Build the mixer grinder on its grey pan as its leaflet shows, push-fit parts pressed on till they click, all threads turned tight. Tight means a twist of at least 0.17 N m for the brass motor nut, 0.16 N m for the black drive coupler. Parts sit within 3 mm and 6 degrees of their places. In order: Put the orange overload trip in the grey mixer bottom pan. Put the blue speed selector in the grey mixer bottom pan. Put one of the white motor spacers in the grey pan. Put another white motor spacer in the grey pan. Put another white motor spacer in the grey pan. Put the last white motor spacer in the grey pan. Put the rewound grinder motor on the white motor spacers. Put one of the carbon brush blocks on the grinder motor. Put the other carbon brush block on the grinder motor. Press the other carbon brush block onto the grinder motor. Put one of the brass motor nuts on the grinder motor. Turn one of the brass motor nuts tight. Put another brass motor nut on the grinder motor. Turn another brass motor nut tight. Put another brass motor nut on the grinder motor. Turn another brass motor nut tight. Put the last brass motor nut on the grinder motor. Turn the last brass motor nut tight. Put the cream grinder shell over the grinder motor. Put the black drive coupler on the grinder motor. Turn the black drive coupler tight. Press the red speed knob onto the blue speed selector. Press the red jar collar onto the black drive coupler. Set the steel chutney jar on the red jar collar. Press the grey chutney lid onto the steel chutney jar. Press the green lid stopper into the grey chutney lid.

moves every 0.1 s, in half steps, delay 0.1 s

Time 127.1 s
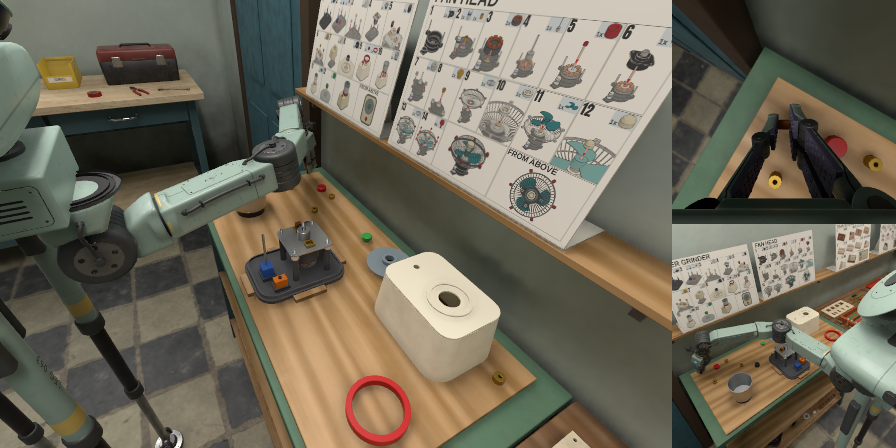C536 R477633526518593532582503443013e471580416

R511466392491548514500
R512466387490550513500
R515466379490554513500
R515466379490554512500e525472426
R515466377489556509500
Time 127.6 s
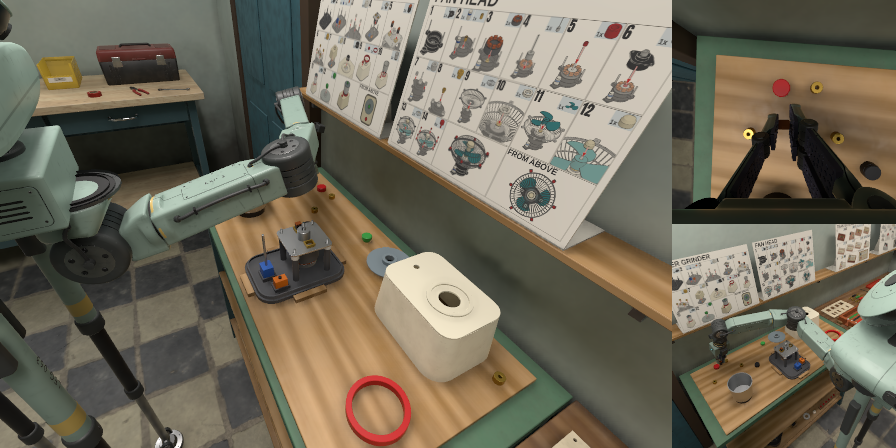C536 R480625500519596519553506415013e479573400

R514466374489558509500
R514466374489560507500
R517466373488560505500
R517466373489560501500
R515466373490560499500
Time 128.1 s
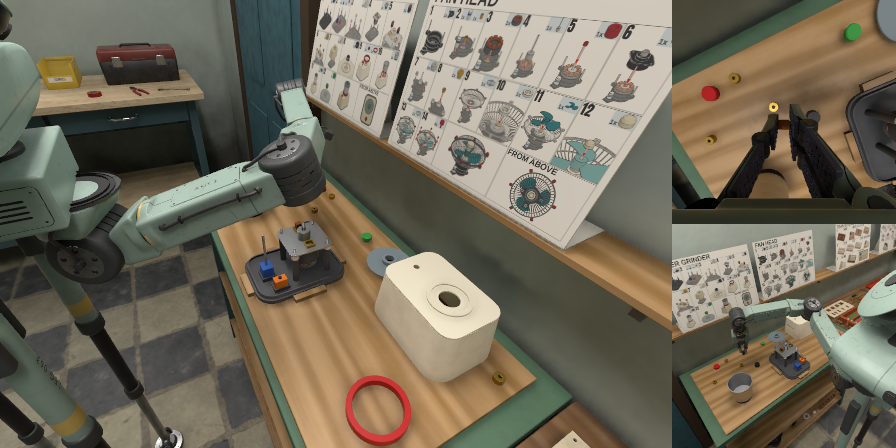C536 R485616467520598501504501400013e483564379

R515466373488560498500
R513468376489558496500e486468422
R512472380489556495500
R512474380490556493500
R510478386490556491500
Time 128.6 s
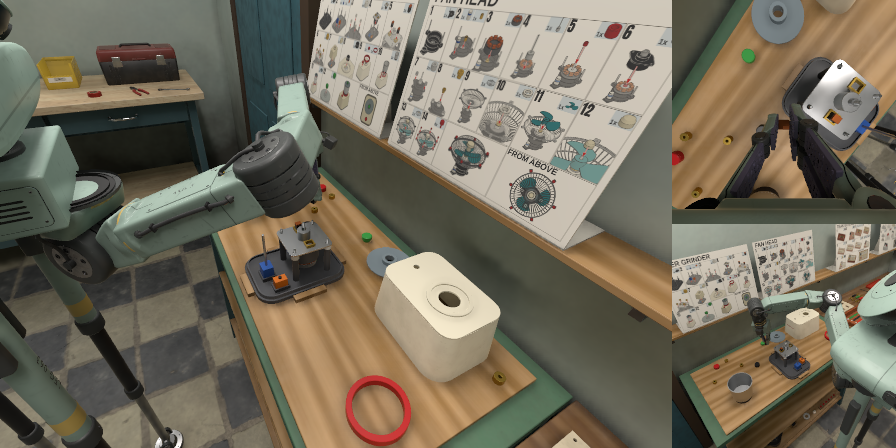C536 R489608435520597484454495412013e480555357

R507482389492554487500
R501494402492550487500
R496504413493546487500
R488522431493542487500
R482532450495534490500e489496476
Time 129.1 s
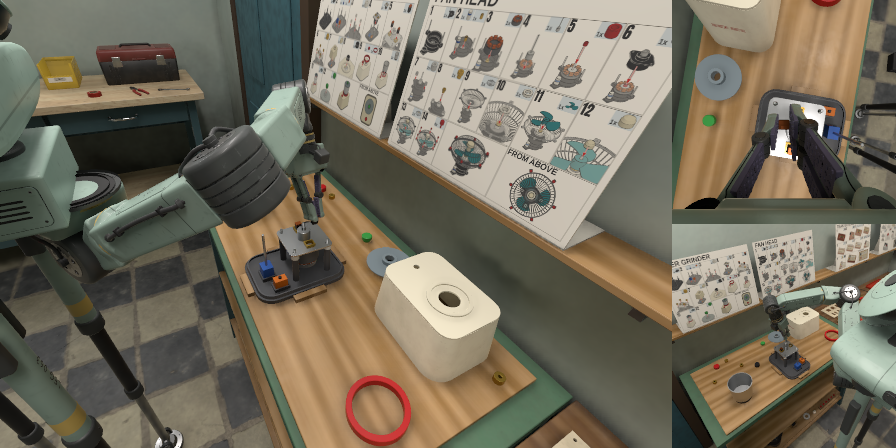C536 R489606409521593469419498441013e472547340

R487528475497520495500
R496516492
R500510500
hold
hold
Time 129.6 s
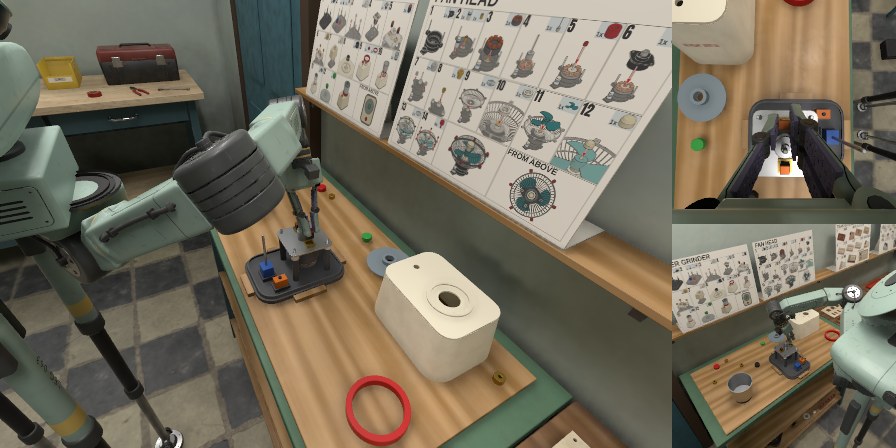C536 R487612405520592465413500451013e471547336

hold
R498508499
R496514499
R498516499
R500514500
R500516500
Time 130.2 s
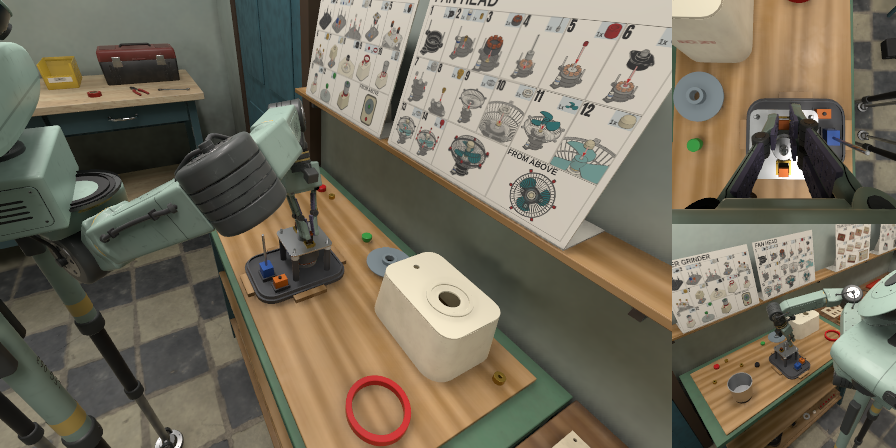C536 R487614405520592465413500451013e471548336

R500516500
hold
hold
R499508502500502500510
R499508502500502500505
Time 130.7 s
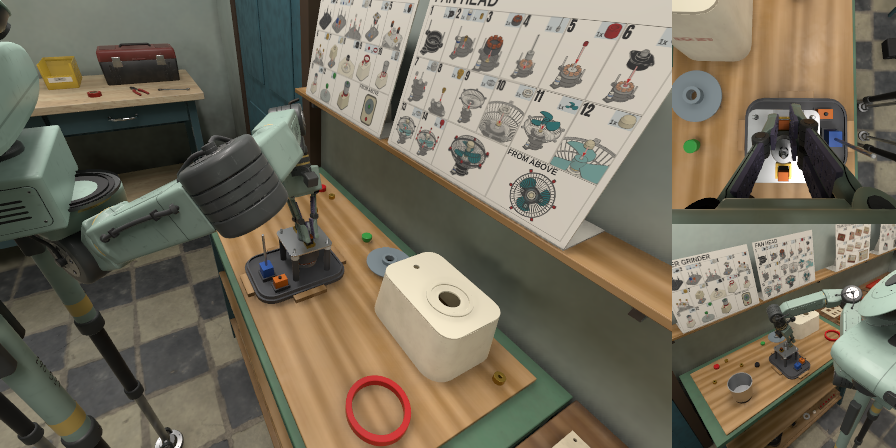C536 R487616404520591465413500451013e472548337

hold
R500506500
R500502500
R500492500
R500482500504498501500
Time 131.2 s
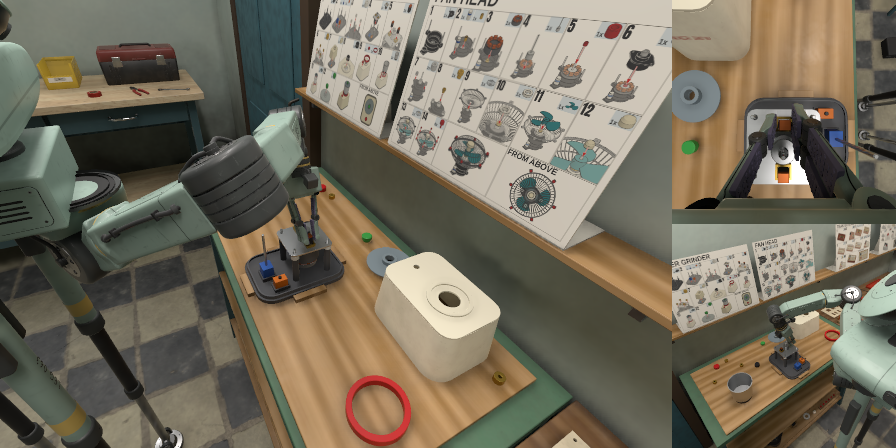C536 R487617404519592465412500452018e472548337

R503480497520500510500
R504486493538500520500
R505492491548500528500
R504496493547500525500e486578410
R504500495531502516500
